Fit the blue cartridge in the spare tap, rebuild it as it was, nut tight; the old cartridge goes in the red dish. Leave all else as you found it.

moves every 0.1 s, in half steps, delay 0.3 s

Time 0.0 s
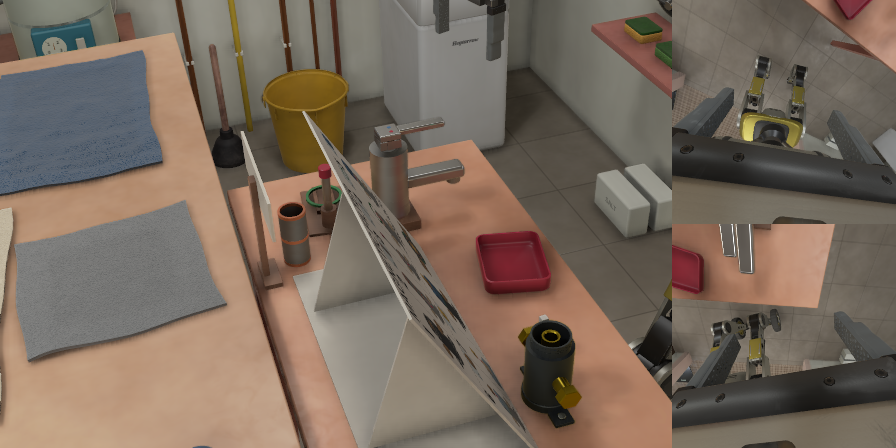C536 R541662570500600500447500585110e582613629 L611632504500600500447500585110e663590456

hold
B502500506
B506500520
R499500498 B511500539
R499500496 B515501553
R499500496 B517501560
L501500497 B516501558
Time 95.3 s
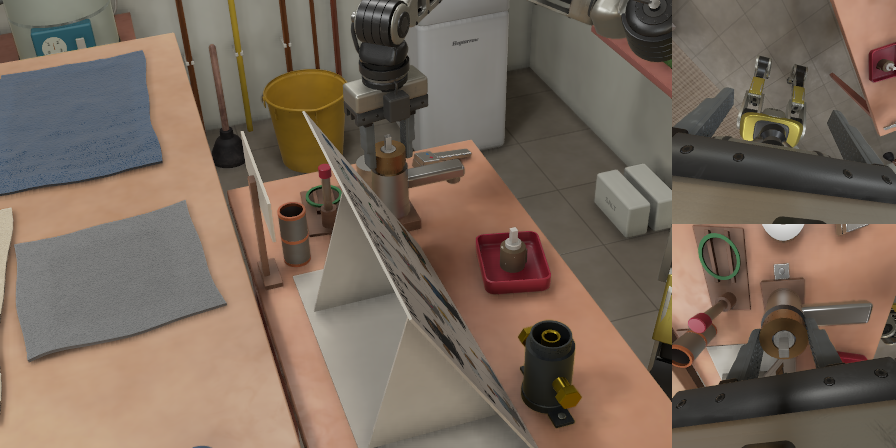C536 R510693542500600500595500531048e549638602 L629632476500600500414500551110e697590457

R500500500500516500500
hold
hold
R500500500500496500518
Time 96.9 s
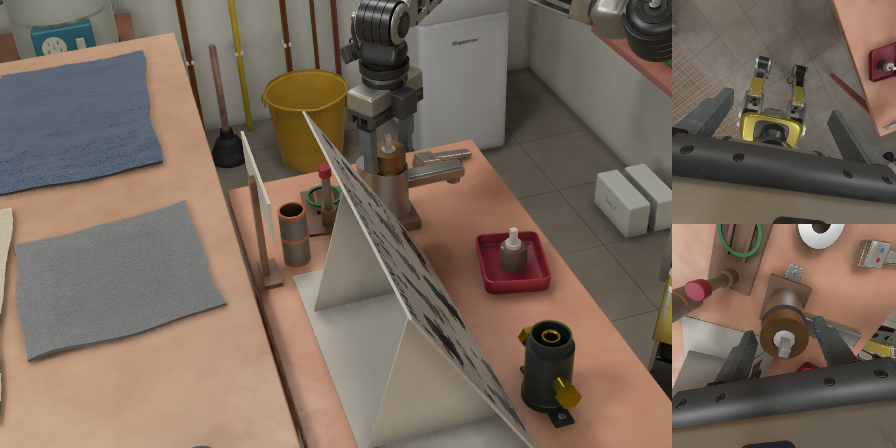C536 R509693542500600500561500579066e549639602 L629632476500600500414500551110e697590457

R500500500500392500500
R500500500500390500500
R500500500500390500500
R500500500500392500500
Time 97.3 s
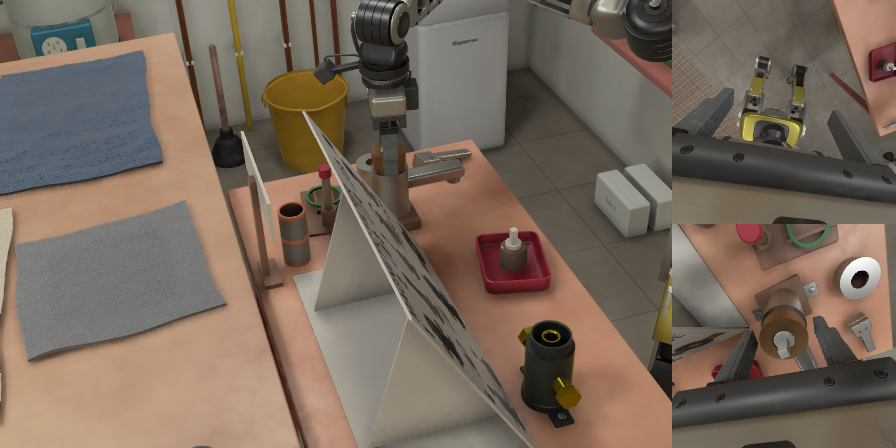C536 R510693542500600500486500599066e549639602 L629632476500600500414500551110e697590457

R500500500500392500500
R500500500500390500500
R500500500501390502500e497510499
R500500500501390502500
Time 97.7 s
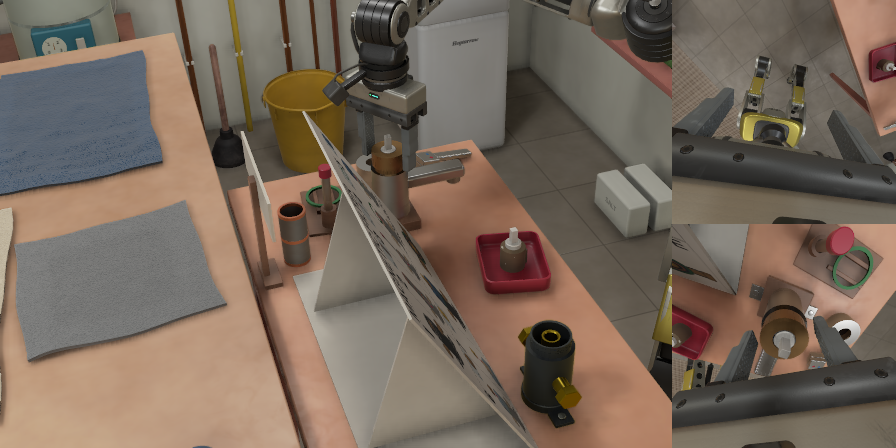C536 R510693542500600500419500559066e549640602 L629632476500600500414500551110e697590457

R500500500500390500500
R500500500500392500500
R500500500500392500500
R500500500500390500500
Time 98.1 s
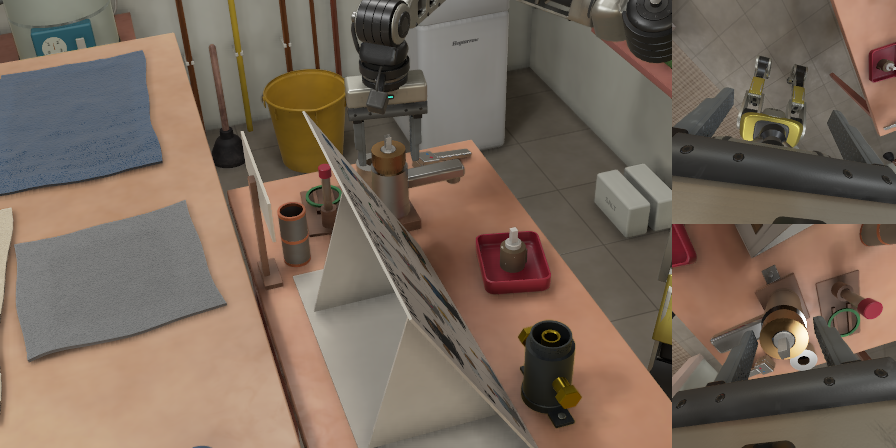C536 R509693542500600500401500483066e549641602 L629632476500600500414500551110e697590457

R500500500500392500500
R500500500500408500500
R500500500500430500500
R500500500500460500500
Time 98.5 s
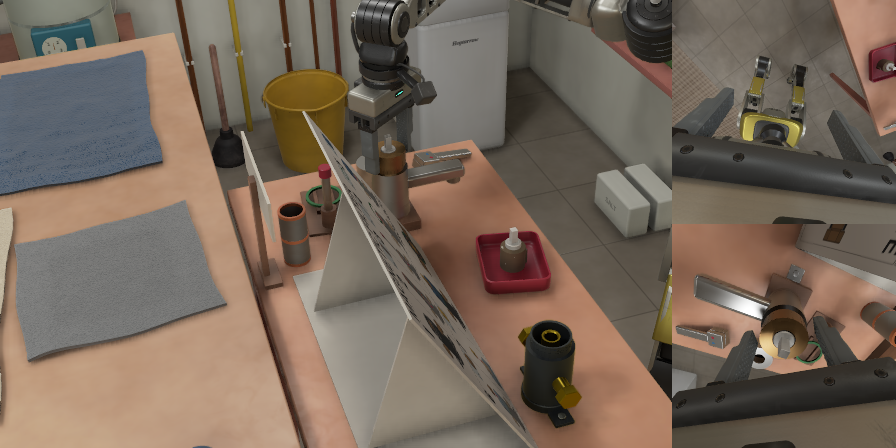C536 R509693542500600500443500418066e549641602 L629632476500600500414500551110e697590457

hold
hold
hold
R500500500500500500460
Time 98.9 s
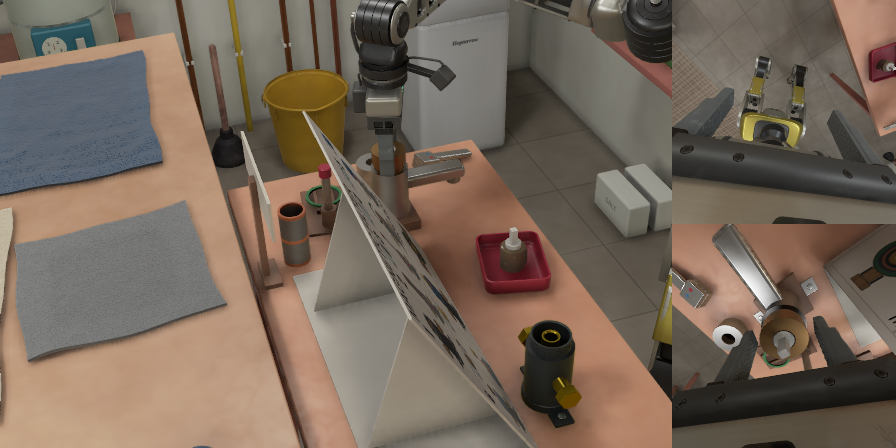C536 R510693542500600500492500400066e549641602 L629632476500600500414500551110e697590457

R500500500500500500460
R500500500500500500460
R500500500500500500490
R500500500500514500490
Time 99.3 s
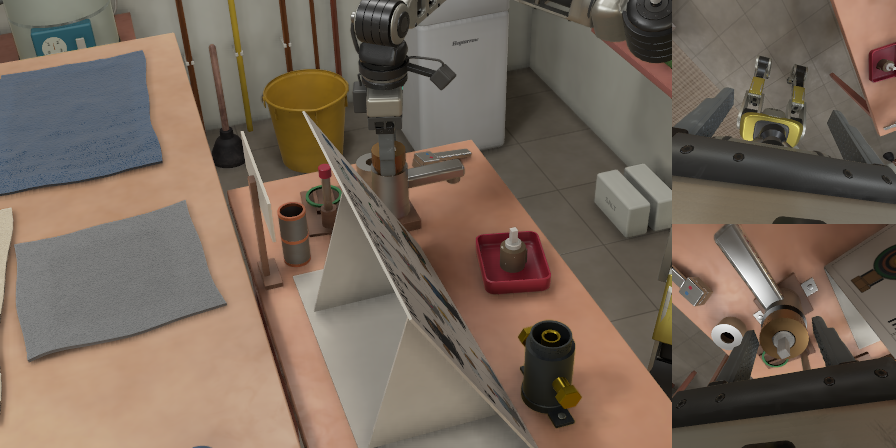C536 R510693542500600500493500400049e549641602 L629632476500600500414500551110e697590457

R500500500500540500490
R500500500500568500500
R500500500500590500500
R500500500500604500500
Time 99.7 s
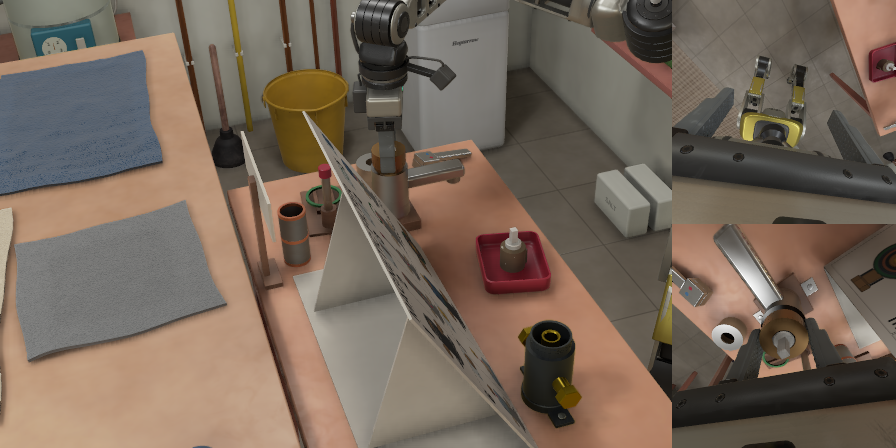C536 R510693542500600500489500401049e549641602 L629632476500600500414500551110e697590457

R500500500500608500500e501504502
R500500500500608500500
R500500500500608500500
R500500500500610500500
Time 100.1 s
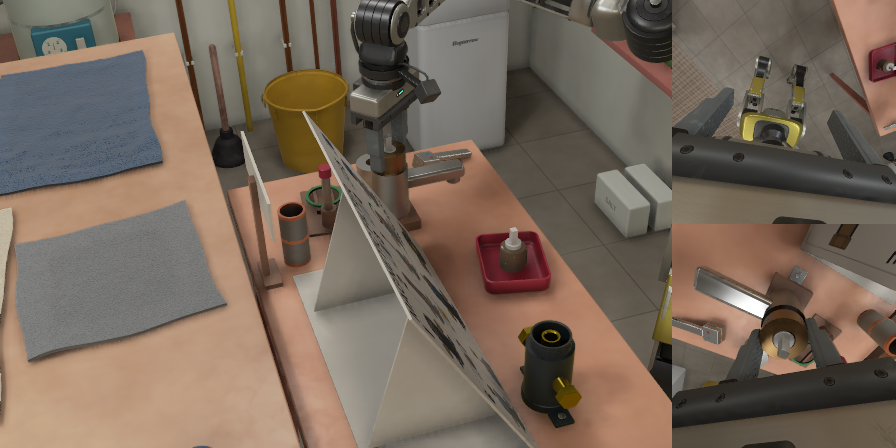C536 R510693542500600500434500425049e549641602 L629632476500600500414500551110e697590457

R500500500500610500500
R500500500500608500500
R500500500500608500500
R500500500500608500500
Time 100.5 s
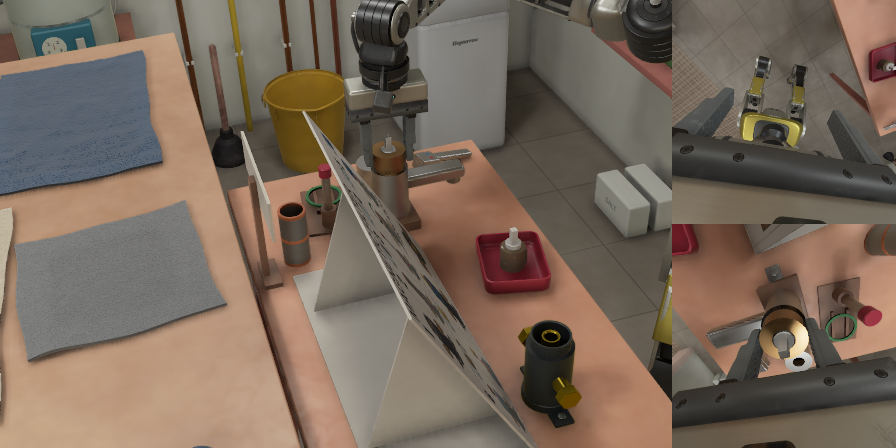C536 R510693542500600500400500494049e549641602 L629632476500600500414500551110e697590457

R500500500500610500500
R500500500500610500500
R500500500500608500500e501502502
R500500500500608500500
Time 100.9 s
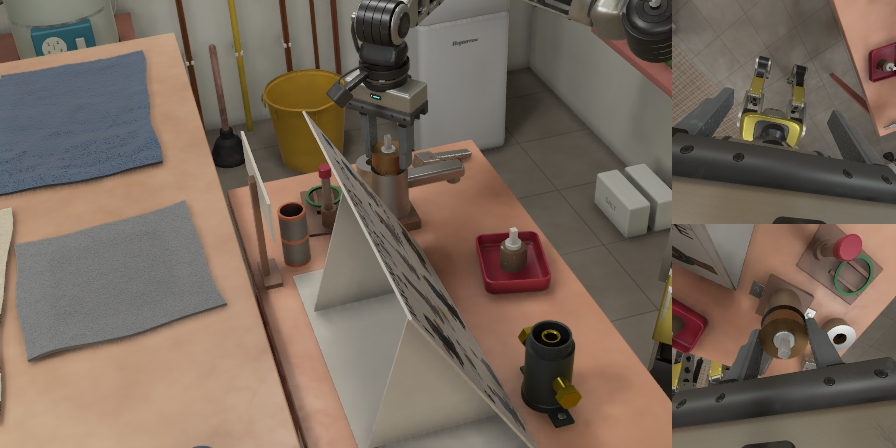C536 R510693542500600500426500567049e549640602 L629632476500600500414500551110e697590457

R499500498500610500500
R500500500500610500500
R500500500500608500500
R500500500500608500500
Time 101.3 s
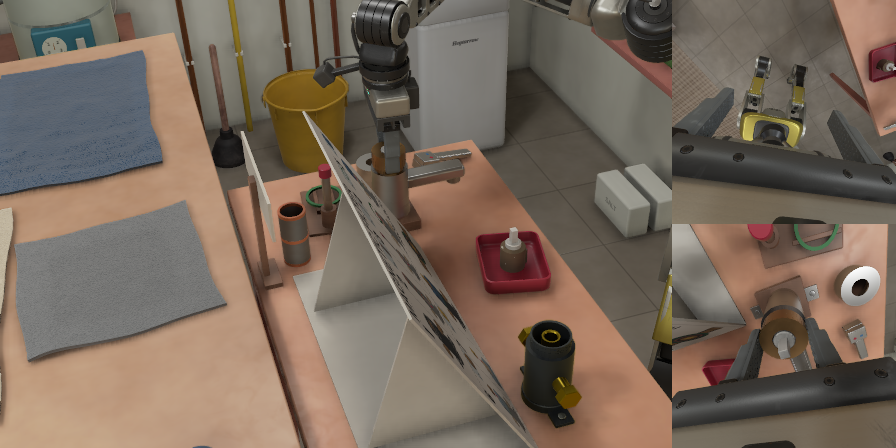C536 R510693542500600500496500600049e549640602 L629632476500600500414500551110e697590457

R500500500500608500500
R500500500500610500500
R500500500500610500500e501502502
R500500500500600500500
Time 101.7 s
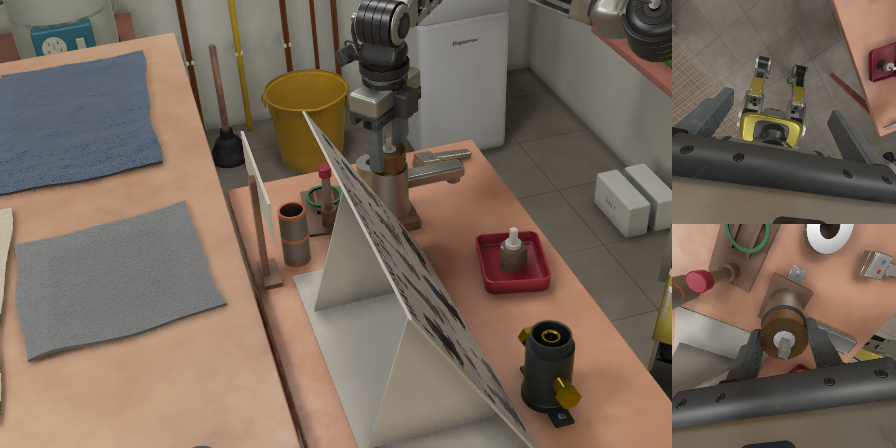C536 R510693542500600500569500573049e549638602 L629632477500600500414500551110e697590457

R500500500500582500500
R500500500500556500500
R500500500500526500500
hold
